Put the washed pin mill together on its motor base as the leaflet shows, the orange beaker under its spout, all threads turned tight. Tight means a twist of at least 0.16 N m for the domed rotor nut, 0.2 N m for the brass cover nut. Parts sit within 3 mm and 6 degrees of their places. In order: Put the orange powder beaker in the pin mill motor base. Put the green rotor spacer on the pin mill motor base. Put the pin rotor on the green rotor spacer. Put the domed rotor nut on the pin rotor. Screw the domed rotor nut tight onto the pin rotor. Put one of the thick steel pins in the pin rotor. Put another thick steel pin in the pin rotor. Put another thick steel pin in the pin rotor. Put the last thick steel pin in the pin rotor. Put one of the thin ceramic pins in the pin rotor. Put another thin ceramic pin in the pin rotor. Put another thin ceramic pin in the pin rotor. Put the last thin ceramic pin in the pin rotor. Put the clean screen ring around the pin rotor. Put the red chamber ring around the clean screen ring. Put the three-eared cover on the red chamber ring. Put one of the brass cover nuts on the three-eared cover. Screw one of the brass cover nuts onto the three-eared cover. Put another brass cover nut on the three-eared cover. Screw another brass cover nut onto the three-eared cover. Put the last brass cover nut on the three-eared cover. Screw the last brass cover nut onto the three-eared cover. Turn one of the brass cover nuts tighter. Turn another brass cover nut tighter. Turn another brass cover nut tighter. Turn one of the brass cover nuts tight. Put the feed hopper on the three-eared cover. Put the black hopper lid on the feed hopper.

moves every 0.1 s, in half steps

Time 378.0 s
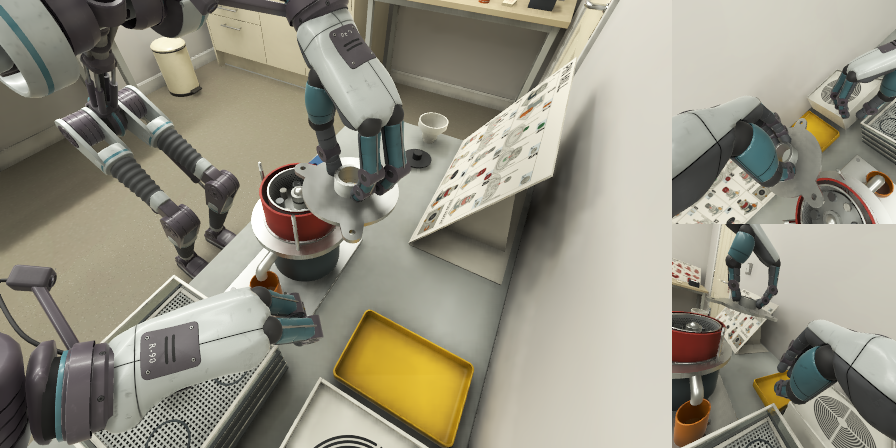C550 R481590283536587533589458516015t521540653i530576654m506575654e333544290 L502564324501600499429502570033t521470653i534417654m509415654e490508459

L415478560
L422496561
L431514558e507486543
L453532542e507498527
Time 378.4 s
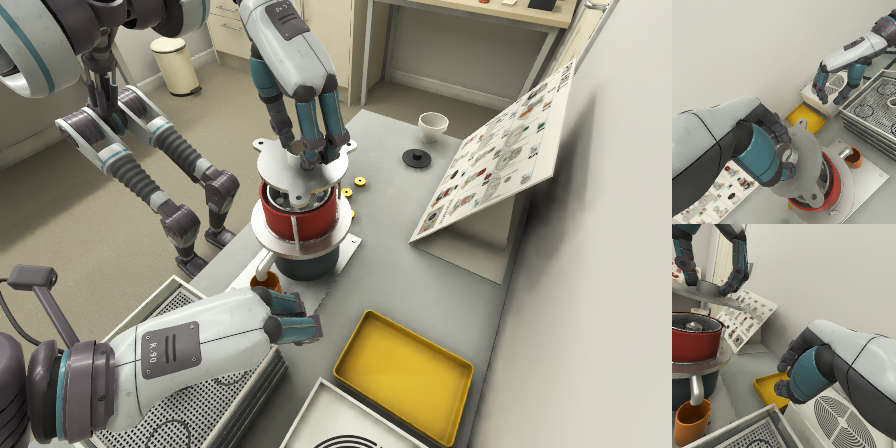C550 R481590283536587533589458516015t521540653i530576654m506575654e333544290 L485564338501600499429502570033t521470653i534417654m509415654e492506469

L475542524e507508512
L491540508
L498528501
L500514500
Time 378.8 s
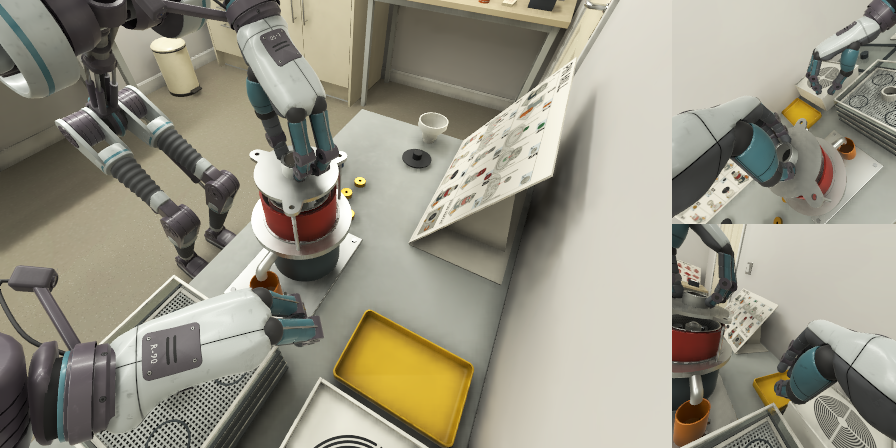C550 R482590283536587533589458516015t521540653i530576654m506575654e333544290 L483571340501600500429501570033t521470653i534417654m509415654e493508471

hold
hold
hold
hold
L500500500501500497500
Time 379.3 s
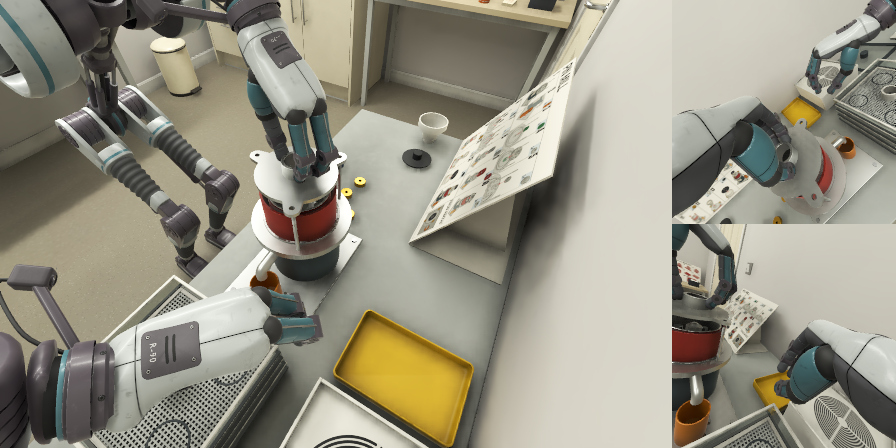C550 R482590283536587533589458516015t521540653i530576654m506575654e333544290 L483571340500600500429501570033t521470653i534417654m509415654e494508471

L499500498502500495500
L497502499
L499504498
L500506500
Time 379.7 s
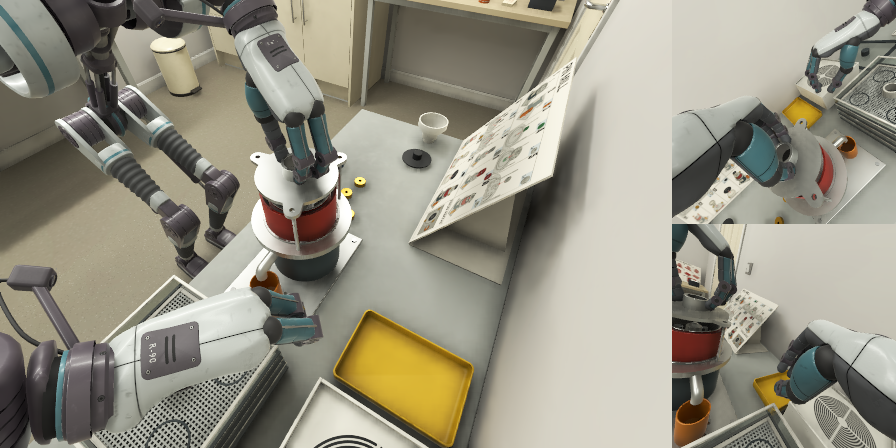C550 R481590283536587533589458516015t521540653i530576654m506575654e333544290 L482572340503600501429501570033t521470653i534417654m509415654e493508470

L500506500
L500506500
L500504500
L500504500
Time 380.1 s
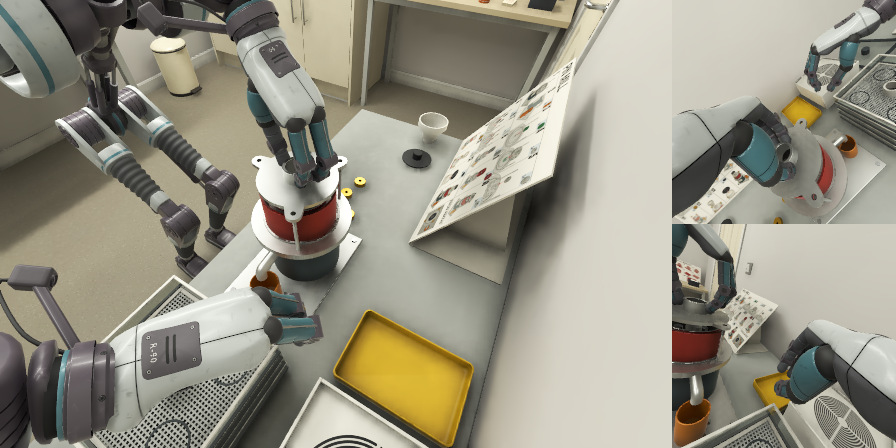C550 R482590283536587533589458516015t521540653i530576654m506575654e333544290 L483574340503600501429501570033t521470653i534417654m509415654e493509470

L500506500
L500508500
L498508501
L498510501
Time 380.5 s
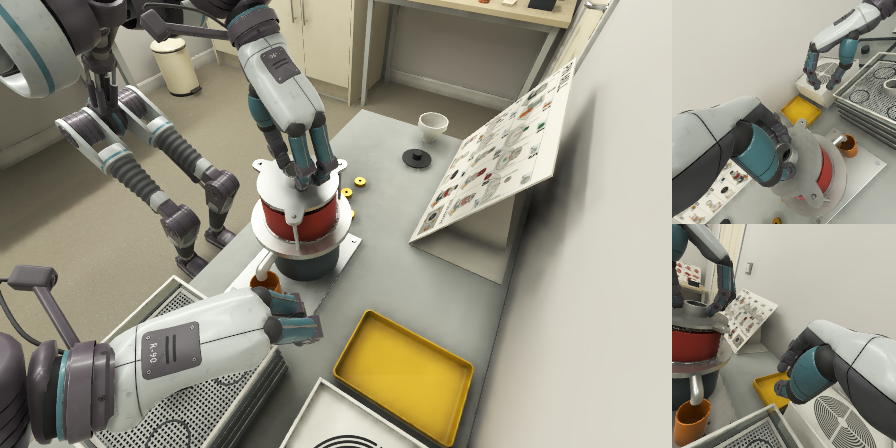C550 R482590283536587533589458516015t521540653i530576654m506575654e333544290 L483575340503600501429501570033t521470653i534417654m509415654e494509469

L500510500e500500500
L500510500
L500508500
L500506500i499510498m499512496
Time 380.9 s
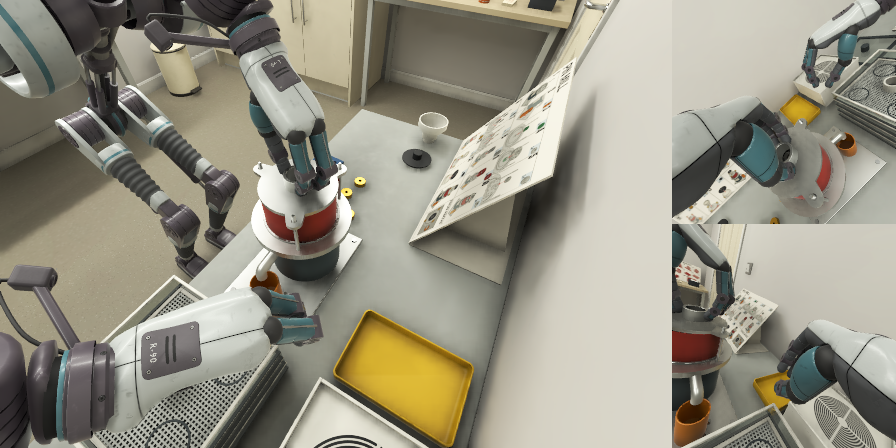C550 R482590283536587533589458516015t521540653i530576654m506575654e333544290 L483578340503600501429501570033t521470653i534417654m509415654e494510469

hold
hold
L500504500500502500500t501489498i499505499m500506498
L500502500500504500500t500499500i499500500m501500500
L498502501500502500500t500501500i500499500m500499500
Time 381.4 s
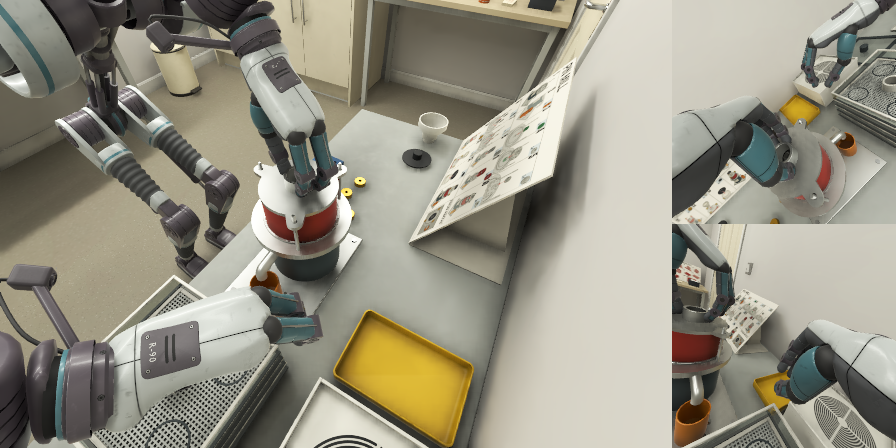C550 R481590283536587533589458516015t521540653i530576654m506575654e333544290 L483578340503600500430502571034t521470653i534416655m509415654e494511469

L498504501500498500500m500499500
L500502500500500500500t500501500i500499500
L500502500500504500500m500499500
L500500500t500505500i500495500m500495500
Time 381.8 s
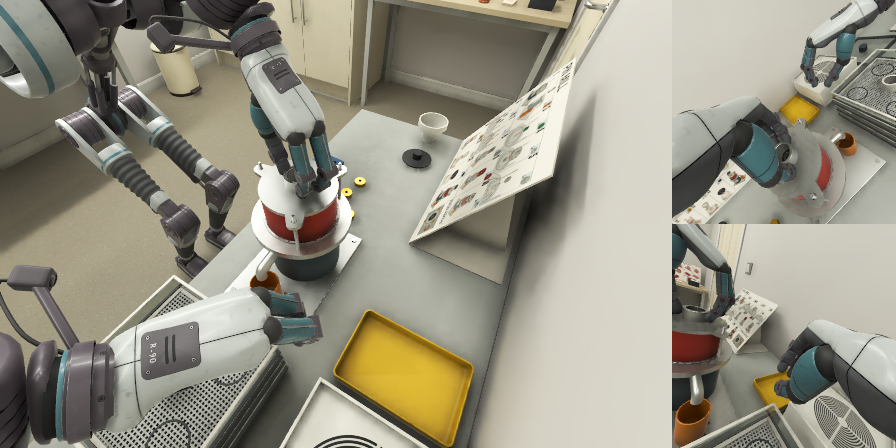C550 R481590283536587533589458516015t521540653i530576654m506575654e333544290 L483578340503600500430502572038t521472653i534415655m508413655e494511470

Lt500509500i500491500m500490500
Lt500507500i500492500m500492500
Lt500503500i500495500m500496500
L500498500
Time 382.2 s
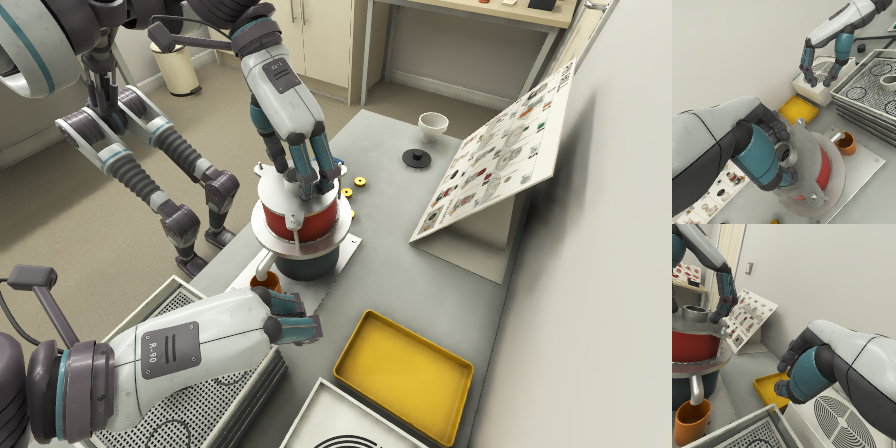C550 R481590283536587533589458516015t521540653i530576654m506575654e333544290 L483578340503600500431502572054t521479653i534406655m509404655e495511470

L500492500m500501500
L500482500
L501472502e494482507
L504466505
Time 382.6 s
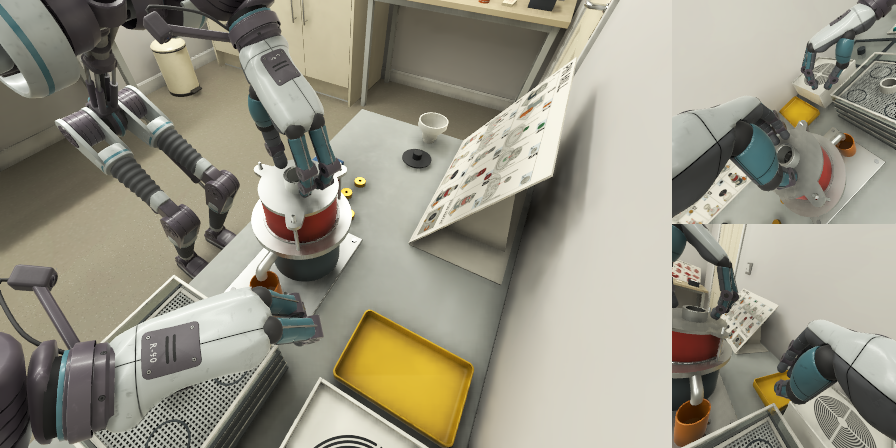C550 R482590283536587533589458516015t521540653i530576654m506575654e333544290 L483575340503600500431502572054t521479653i534405655m509405655e494509470

L510464509
L515470511501502502500
L515482509
hold
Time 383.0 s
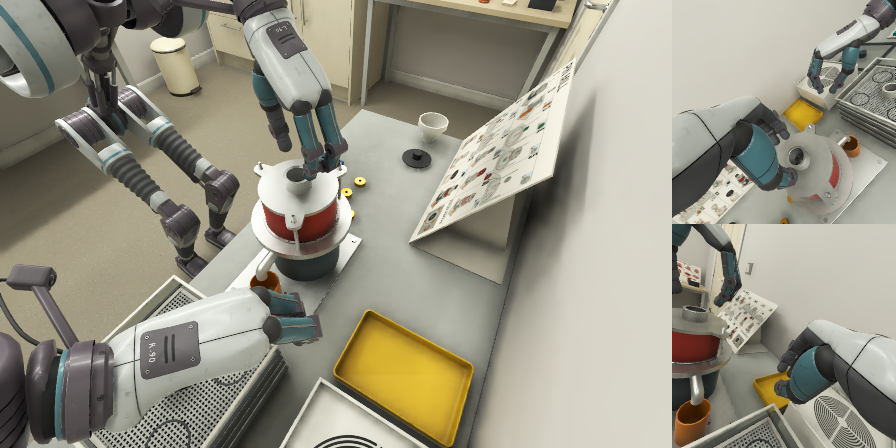C550 R481590283536587533589458516015t521540653i530576654m506575654e333544290 L485569342502600500431501573054t521479653i534405655m509405655e494508473

hold
hold
hold
hold
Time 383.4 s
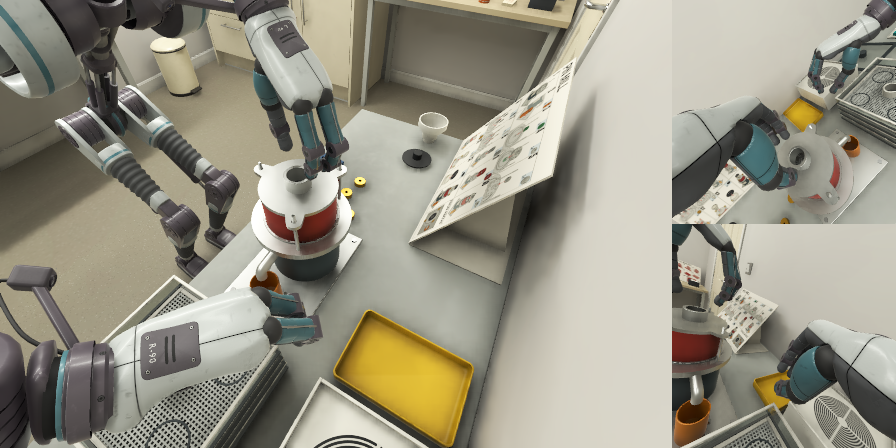C550 R481590283536587533589458516015t521540653i530576654m506575654e333544290 L485569342502600501431501573054t521479653i534405655m509405655e494508473

L500502500
hold
hold
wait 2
Lt500504501i499495501m500505498
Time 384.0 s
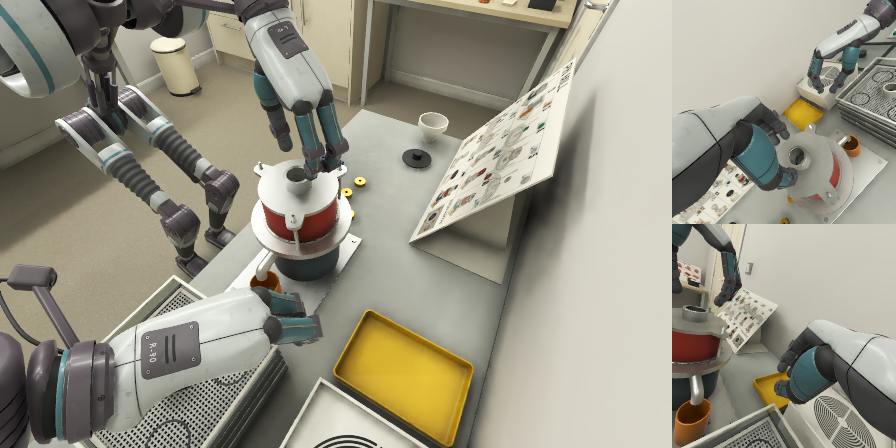C550 R481590283536587533589458516015t521540653i530576654m506575654e333544290 L485569342502600501431501573054t521479653i534405655m509405655e494508473

Lt500514502i495483502m499524485
Lt500525501i494473500m499534465
Lt501526499i491477498m500531450
Lt500519497i492484496m502515458
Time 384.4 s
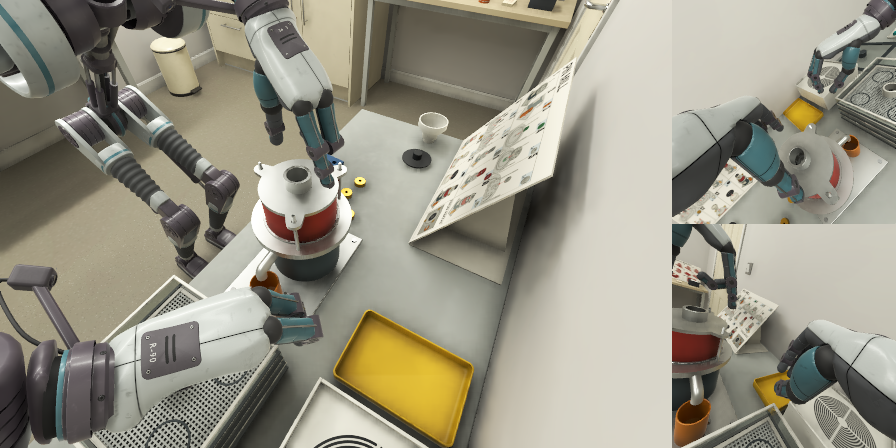C550 R481590283536587533589458516015t521540653i530576654m506575654e333544290 L485569342502600501431501573074t521504654i527378656m507441617e494508473

Lm501505480
Lt500504499m500502492
Lm500500496
L501502502t500498501i499502501
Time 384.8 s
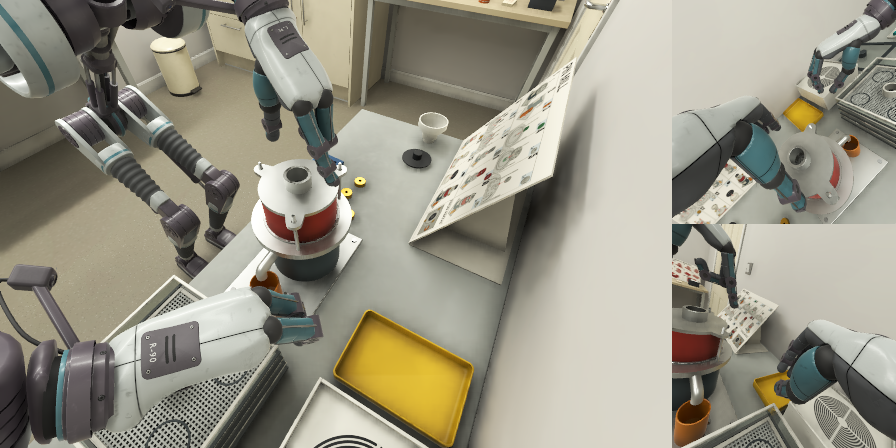C550 R481590283536587533589458516015t521540653i530576654m506575654e333544290 L485569342502600501431501573083t521513652i522374654m508446594e494508473

L505508513t500494501i500505501
L513512529t500491501i500509501
L525508554t500489501i500509500e513502557
L535504577t500490501i500510500e517504582
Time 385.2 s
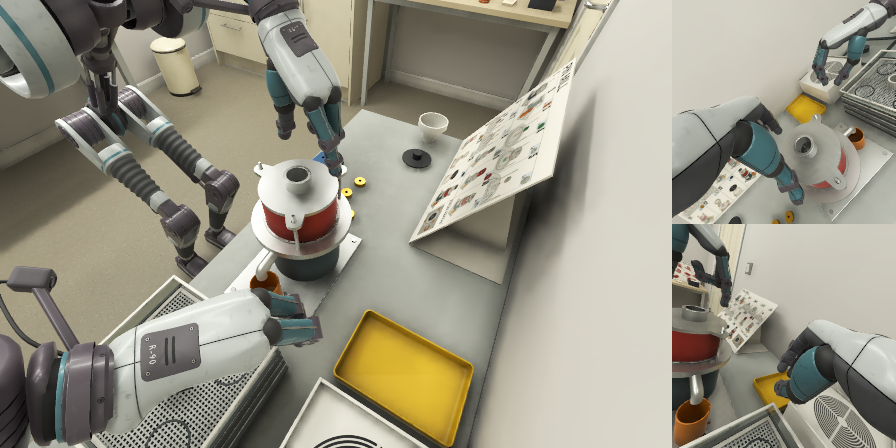C550 R482590283536587533589458516015t521540653i530576654m506575654e333544290 L489571350502600500431501573067t521503654i522385655m509445593e496509479

L542510589498502501500t500493500i500510499e519512596
L546524593i500510500e519522601
L548544588501504502500t500499498i500510500e518534594
L544562577t500495499i500510500e517544582
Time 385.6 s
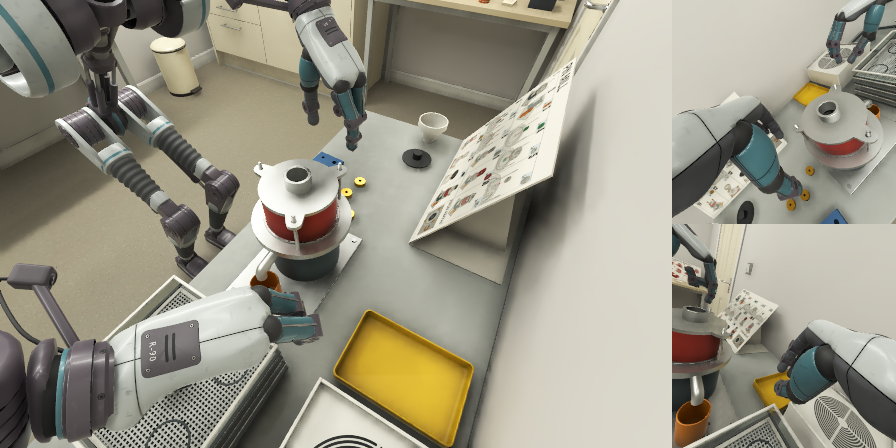C550 R481590284536587533589458516015t521540653i530576654m506575654e333544290 L498577368502600500433502574054t522497653i522398655m509445593e500513500

L542578567501502502500t500492500i500511500e515548572
L539584562501502502500t499490500i500511500e512548564
L539586557501504502500t500490500i500505500e511552561
L539588555t500489500i500504500e508552555
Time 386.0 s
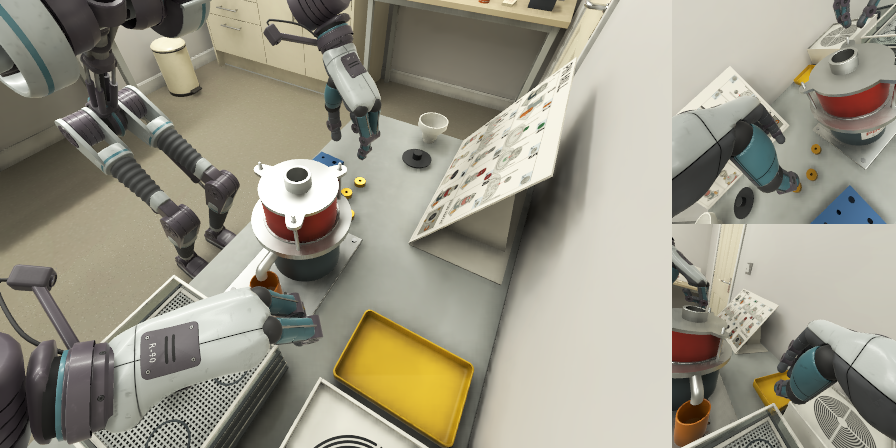C550 R481590283536587533589458516015t521540653i530576654m506575654e333544290 L506595381501600500435501576037t521485653i522409655m509445593e503523514

L534582551500502500500t500489500e506550550
L528570545500502500500t500501500e502540547
L523552538t500496500i501507499m500500499e500528535
L519536529t500499500i500501500m500501500
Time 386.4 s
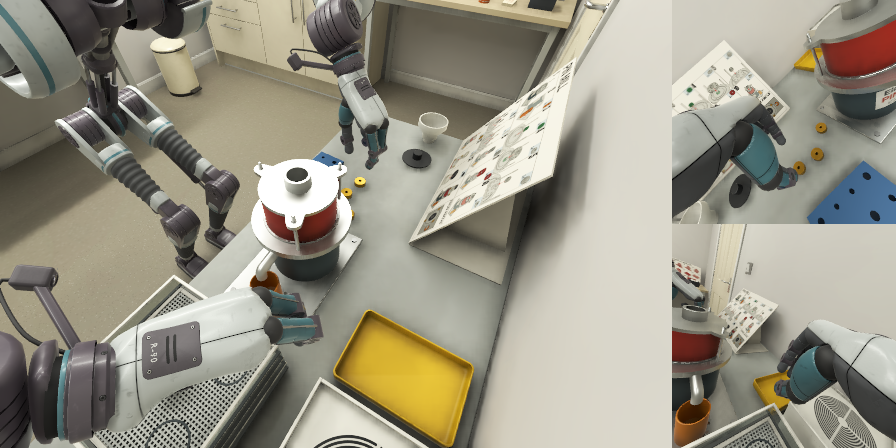C550 R482590283536588533589458516015t521540653i530576654m506575654e333544290 L512608390501600500435501576031t521480653i522412655m509445593e503532524

L509518516t500495500i500499500m500500501
Li500499500m500500501
Lt501490498i501509498m500500497
Lt500499500i500499500m500500499
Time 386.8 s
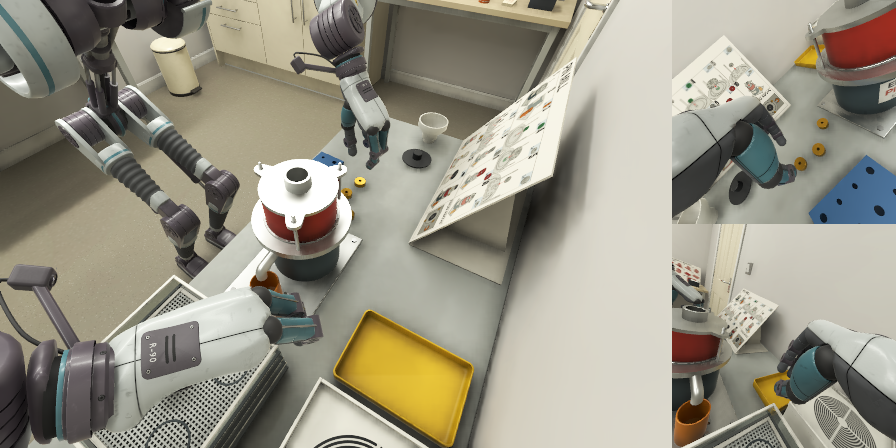C550 R481590283536587533589458516015t521540653i530576654m506575654e333544290 L513610392501600500435501576020t522472652i523417654m509446591e503534526

L500502500t499500501m500500501
L500518500t499502501i499494501
L502536499500498500500
L502554499
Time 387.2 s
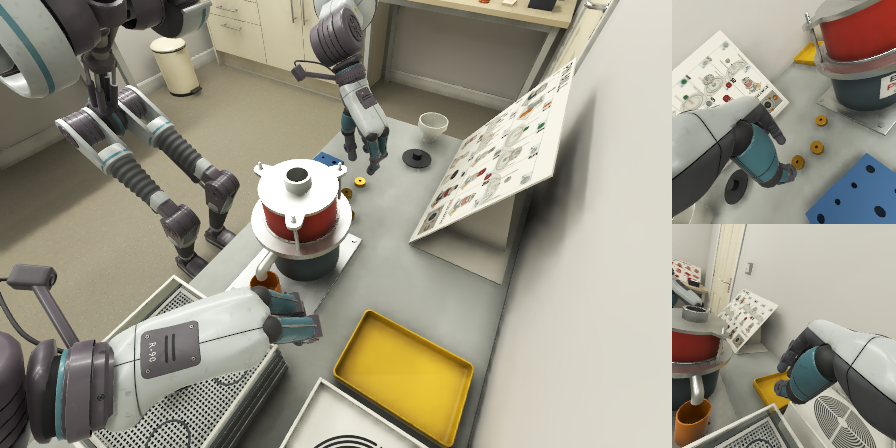C550 R481590283536587533589458516015t521540653i530576654m506575654e333544290 L513614392501600500435501576025t521474653i522411655m509446593e504536525

L502560499500496500500e506526489
L500554500e505520491
L500540500
L500528500
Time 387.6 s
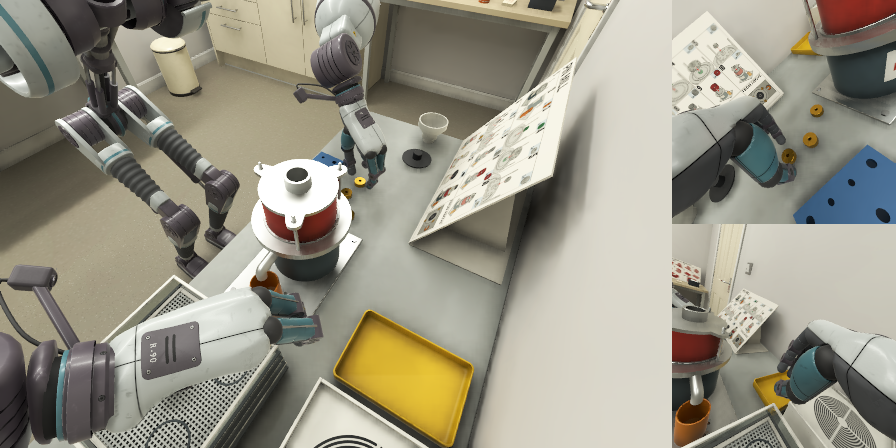C550 R481590283536587533589458516015t521540653i530576654m506575654e333544290 L513625391501600500434500575024t521473653i522411655m509446593e505541523

L500520500t500497500i500501500
L500512500500502500500t500493500i500505500
L500504500500504500500t500490500i501508500
Lt500489500i501510500
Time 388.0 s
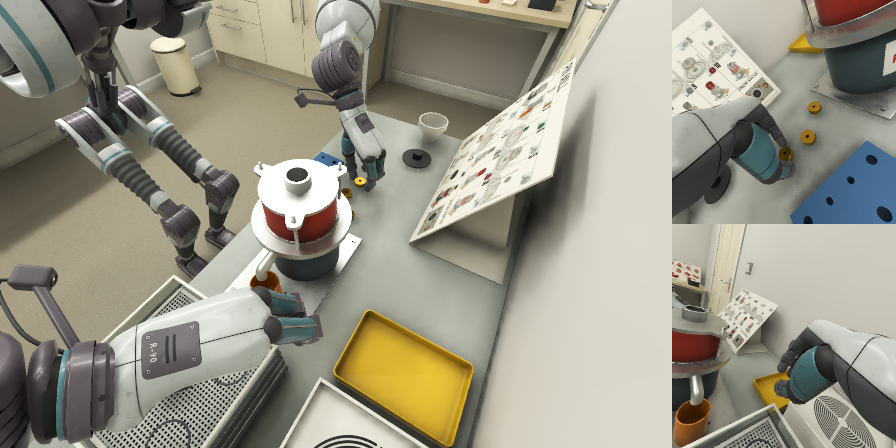C550 R482590283536587533589458516015t521540653i530576654m506575654e333544290 L513628391501600500435500576013t521465654i523417655m509446593e505542523

L500500500500502500500t500496500i501510500
L500500500t500496500i500504500
Lt500497499i500502499m500500499
Lt501492497i501504498m500500497
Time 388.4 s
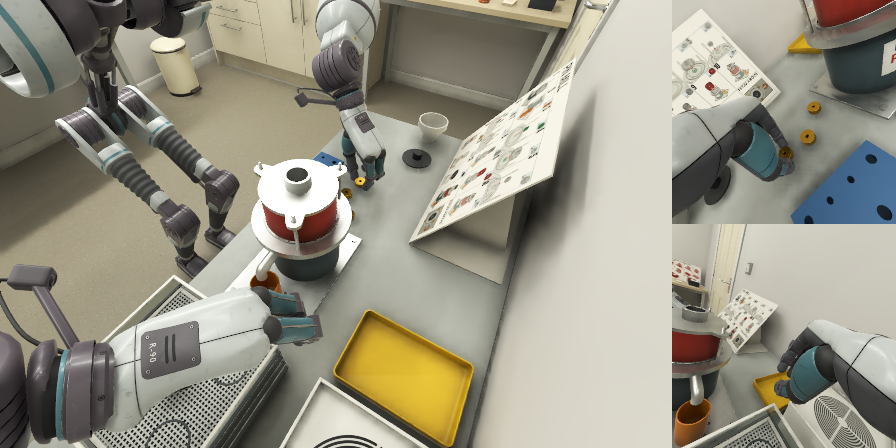C550 R481590283536587533589458516015t521540653i530576654m506575654e333544290 L513627391501600500435500576010t521463654i523421655m509446593e505542523

Lt501490497i501508498m500501496
Li501508498m500500496
Li501509498m500500496
L500498500m500500496
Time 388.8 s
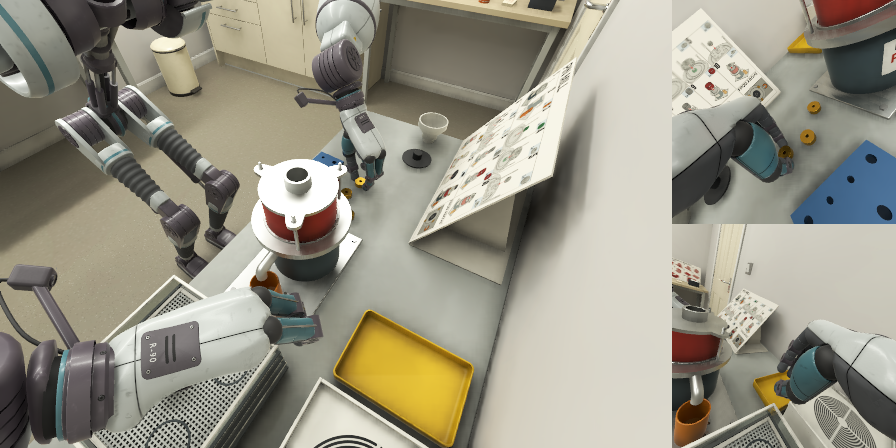C550 R481590283536587533589458516015t521540653i530576654m506575654e333544290 L513628391501600500435500576008t521462653i523421655m509446587e505542523

L500486500m500500496
L500472500
L498450496m500500496e496472502
L497432488500498500500e495458498
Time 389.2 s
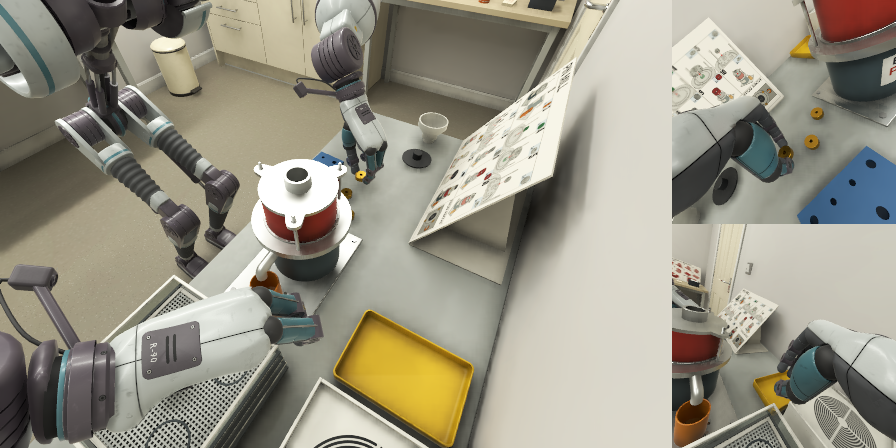C550 R482590283536587533589458516015t521540653i530576654m506575654e333544290 L513620391501600500435501576008t521462653i523421655m509446583e505540524

L492414477500496500500m500500496e495452483
L489404468500494500500e495448472
L485402461500492500500m500499498e495448467
L486402456500492500500e494446459
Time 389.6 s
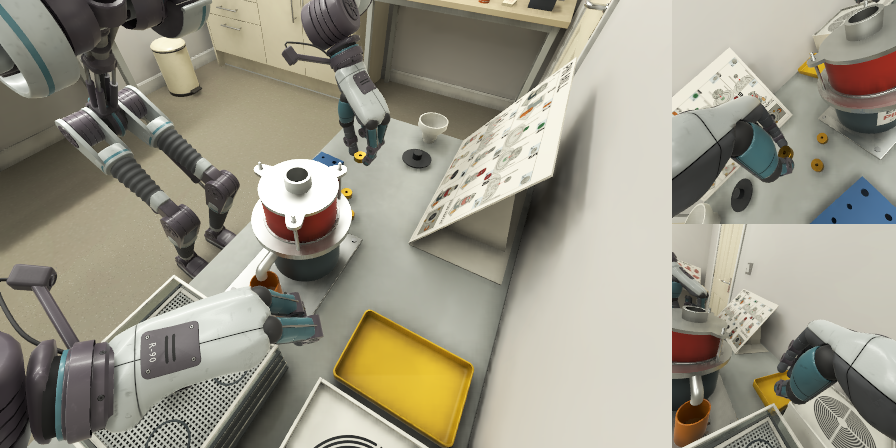C550 R482590283536587533589458516015t521540653i530576654m506575654e333544290 L511603385501600499432501573008t521462653i523421655m509445579e503529519

L484406452500492500500e492448451
L484406448500492500500e491448447
L480412443500492500500e489450437
L478414438500492500500e487450434
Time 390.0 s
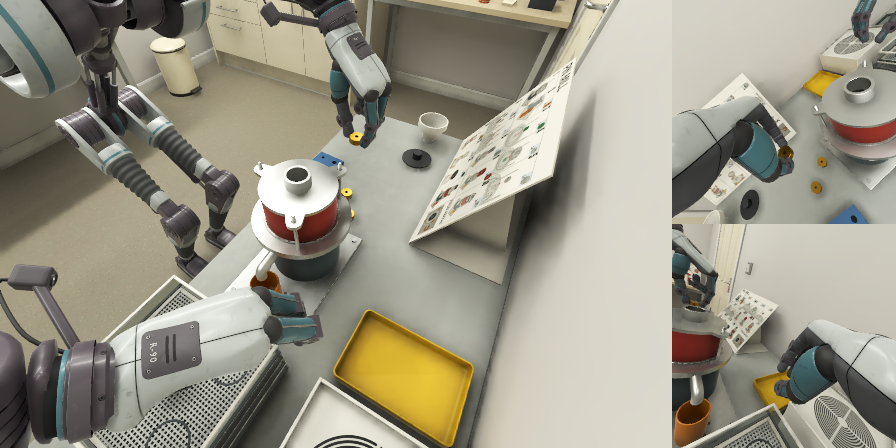C550 R482590283536587533589458516015t521540653i530576654m506575654e333544290 L507583374500600499428501569009t521462653i523421655m509445579e502518508

L476422432502492499500e485454424
L476430428501492497500e482456423
L474454424499492498500e483468418
L476476423e485480424
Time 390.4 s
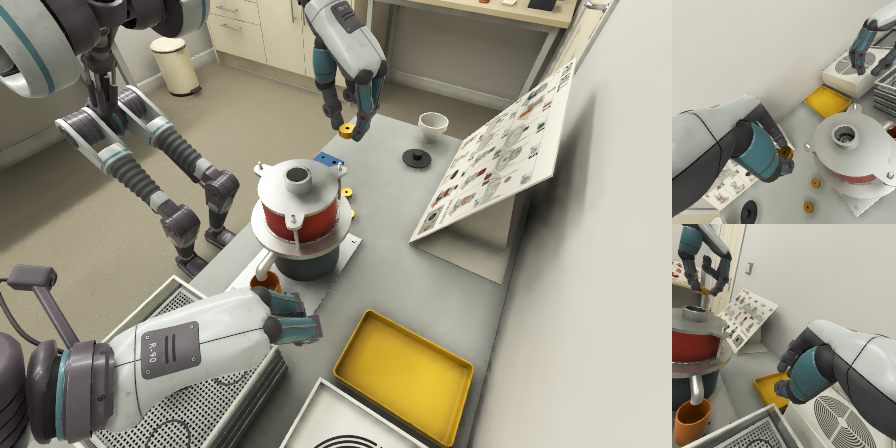C550 R481590283536587533589458516015t521540653i530576654m506575654e333544290 L501569357501600500424501564009t521462653i523421655m509445579e498510492

L481506439500498500500
L486520458500498500500
L494526481
L498522494
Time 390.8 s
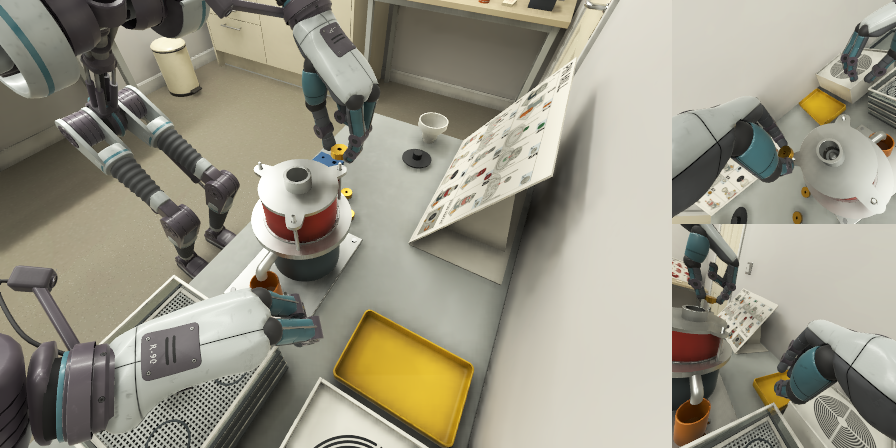C550 R481590283536587533589458516015t521540653i530576654m506575654e333544290 L499572350501600500423500564009t521462653i523421655m509445579e497510481

L499512503
L499504503
L500500500
hold
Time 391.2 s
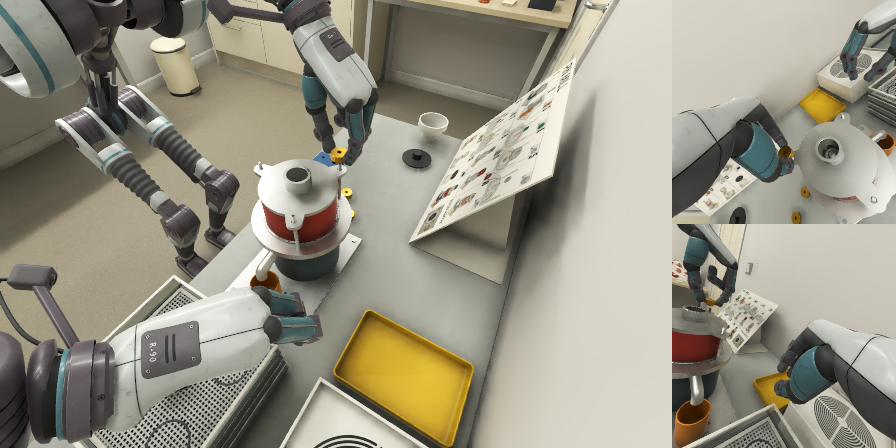C550 R481590283536587533589458516015t521540653i530576654m506575654e333544290 L499573350501600500423501564009t521462653i523421655m509445579e497511481

hold
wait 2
L500502500499500498500
L502504499
L502506499
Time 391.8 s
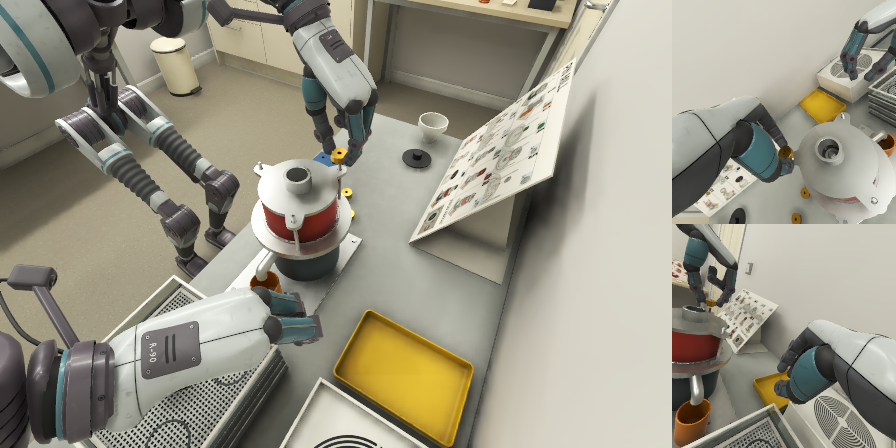C550 R481590283536587533589458516015t521540653i530576654m506575654e333544290 L499574350502600499423502564009t521462653i523421655m509445579e497511481

L500506500
L500508500
L500506500
L500506500
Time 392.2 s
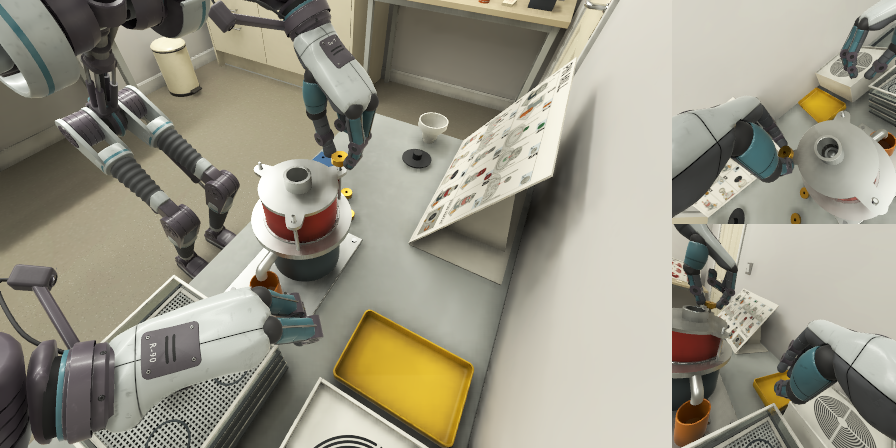C550 R481590283536587533589458516015t521540653i530576654m506575654e333544290 L499575350502600499423502564009t521462653i523421655m509445579e498512481

L500506500
L500508500
L500508500
L501508502e497494499
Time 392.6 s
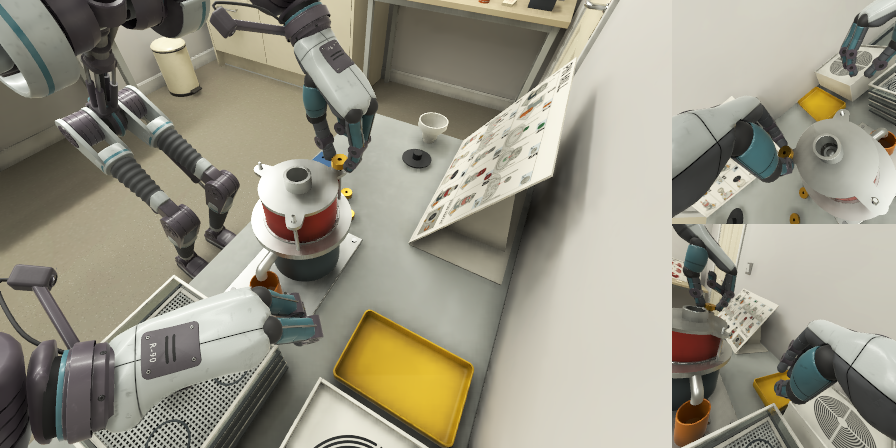C550 R481590283536587533589458516015t521540653i530576654m506575654e333544290 L499577350502600499423502564009t521462653i523421655m509445579e498513481

Le497494499
L500500500
hold
L500500500
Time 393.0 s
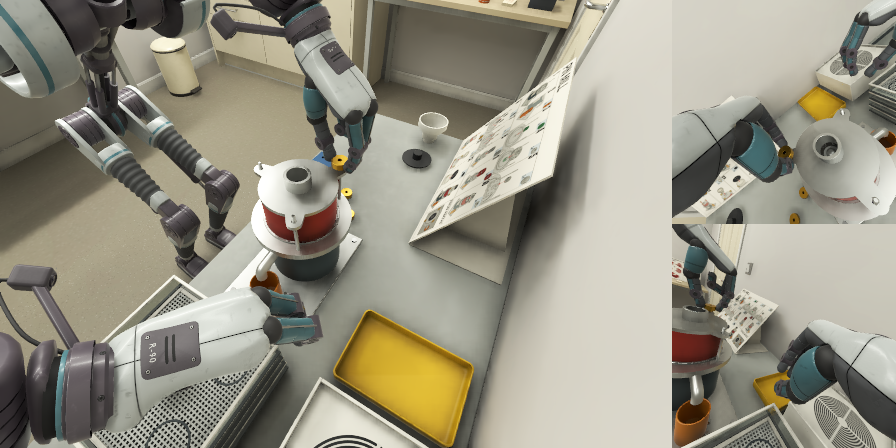C550 R481590283536587533589458516015t521540653i530576654m506575654e333544290 L499577350502600499423502564008t521462653i523421655m509445579e498512481

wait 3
L500500500500502500500t501494499i501507498
L500500500500504500500t500498500i500502500
L500500500500502500500t500501500i500499500
L500500500500498500500
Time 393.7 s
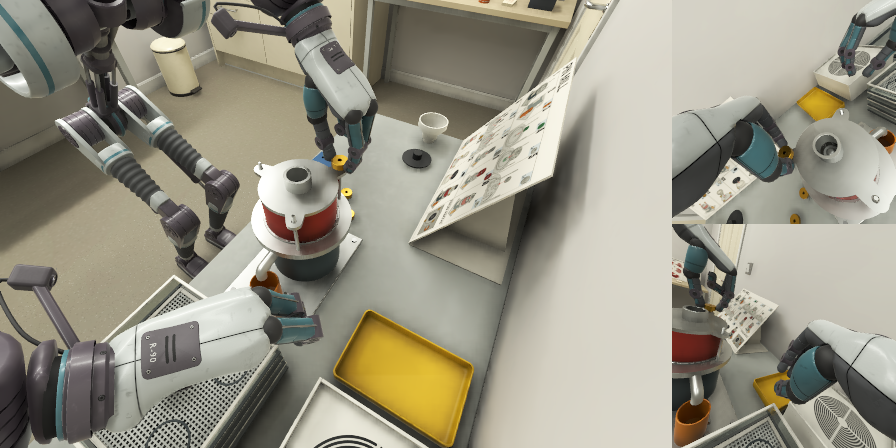C550 R482590283536587533589458516015t521540653i530576654m506575654e333544290 L499577350502600499424502565010t521463653i523420655m509445579e498512481

L500502500502500499500i500499500
Lt500501500
L500500500500502500500t500503500i499497500
Lt500508500i499493500m500501504
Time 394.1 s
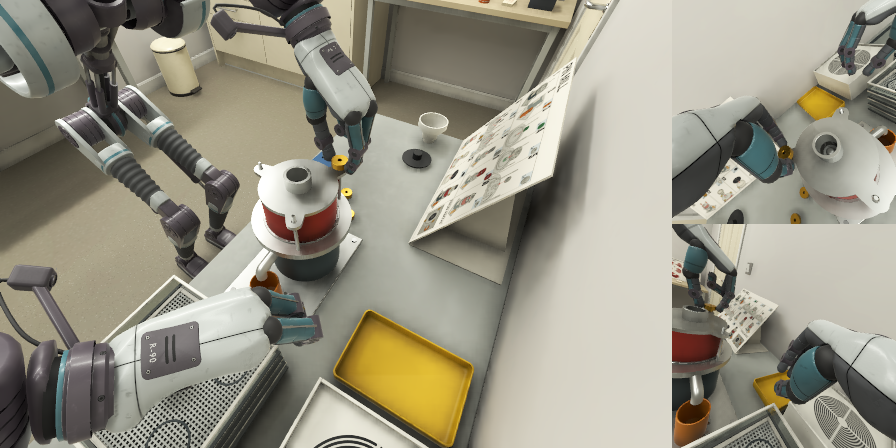C550 R481590283536587533589458516015t521540653i530576654m506575654e333544290 L499577350502600500424502565012t521464653i523418655m509445579e498512481

Lt500510500i499491500m500500507
Lt500510500i499491500m500500507
Lt500507500m500500508
L494500507m500500507
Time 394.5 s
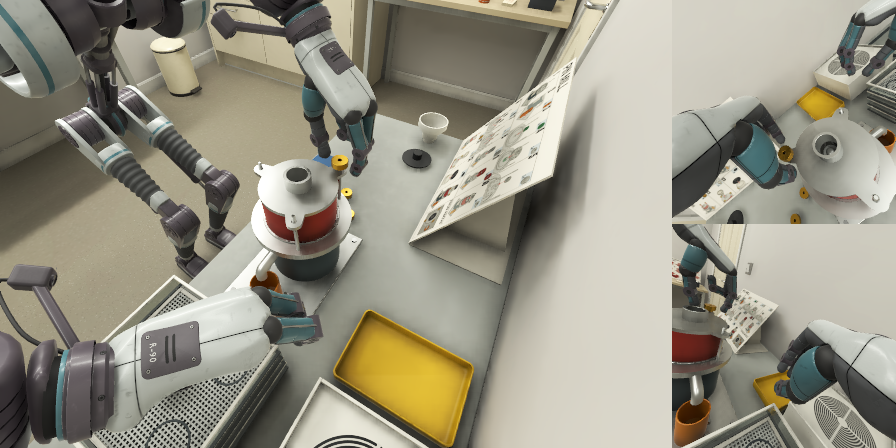C550 R481590283536587533589458516015t521540653i530576654m506575654e333544290 L499577350502600500424502565029t521476653i522407655m509445588e498512481

L483496516
L474494515
L468496503
L463502494
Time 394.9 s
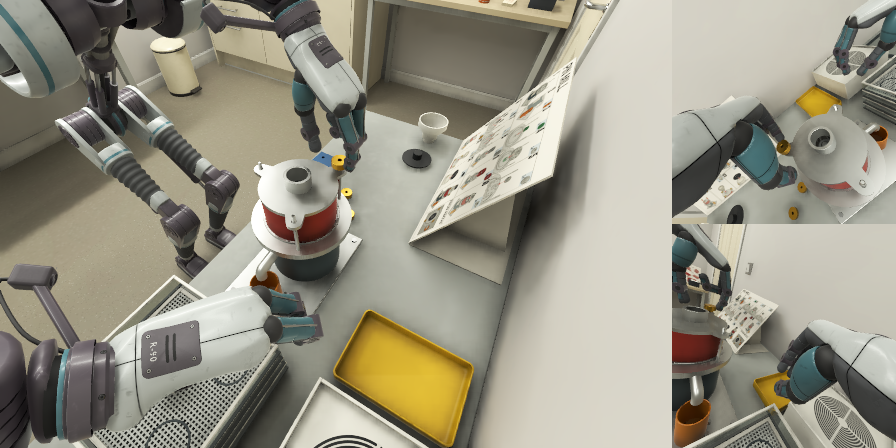C550 R482590284536587533589458516015t521540653i530576654m506575654e333544290 L496576352502600499424502565032t521477653i521403655m509445592e498512483

L452502499i500506499
L457502516i501509499
L478500535i501509499
L508498544i500503500e506500541
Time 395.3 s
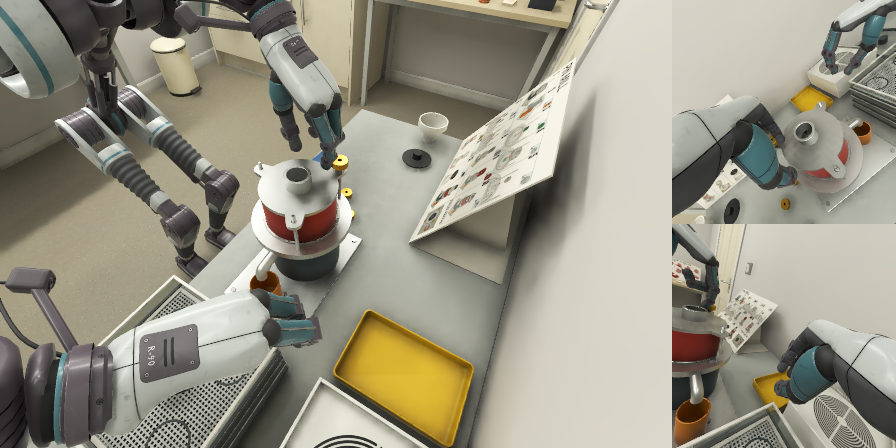C550 R481590283536587533589458516015t521540653i530576654m506575654e333544290 L488577353502600500424502565031t521477653i522408654m509445592e498511483

L532500539i499499500e507504543
L546502522i499497500e506504534
L553502506i499495501
L541500485i499493501
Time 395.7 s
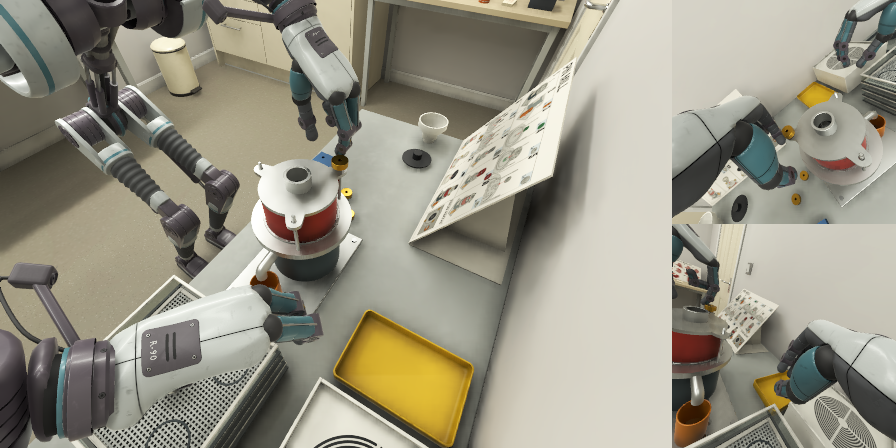C550 R482590284536587533589458516015t521540653i530576654m506575654e333544290 L494577360502600499424502565028t521477653i522412654m509445592e499512491

L517502464
L490502456i500499500
L470500461i500501500e491492458
L455498476e491490469
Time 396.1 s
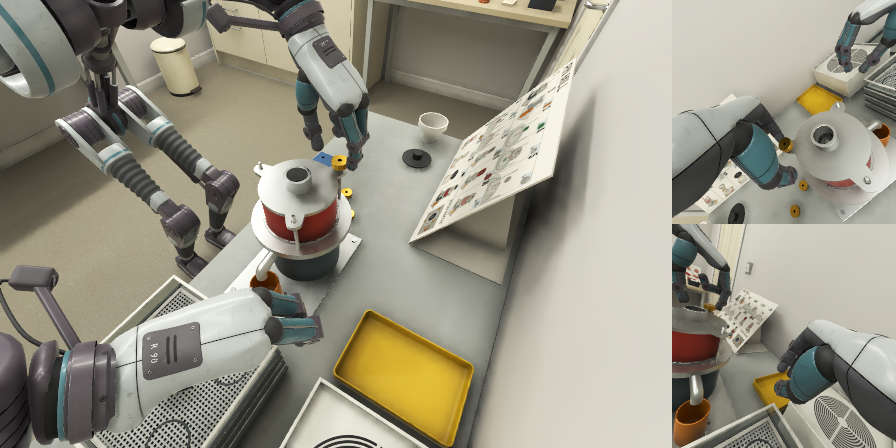C550 R482590283536588533589458516015t521540653i530576654m506575654e333544290 L496577353502600500424501565033t521477653i521402655m509445592e498512483

L445498493i501506499e492488482
L454500515i501508499e498492505
L478500535i501509499e500490526
L508500544i500503500
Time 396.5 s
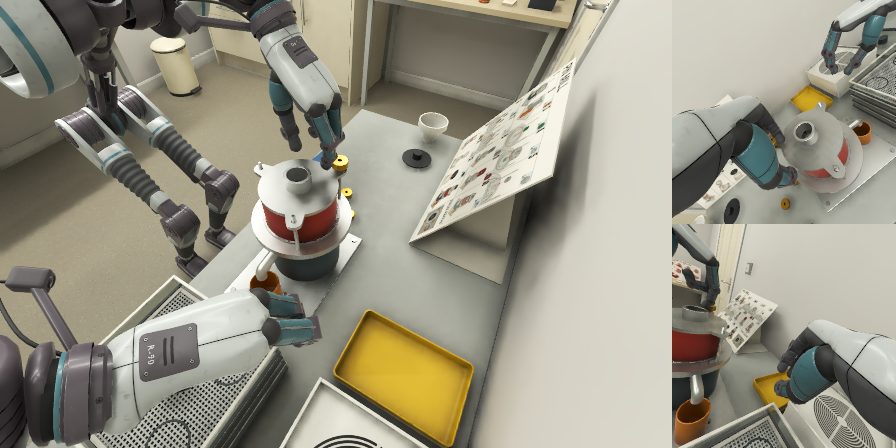C550 R481590283536587533589458516015t521540653i530576654m506575654e333544290 L487577354502600500424502565030t521478653i522408654m509445592e497510483

L532500539i499499500
L545502524
L553502508i499494501
L544502486i499492501
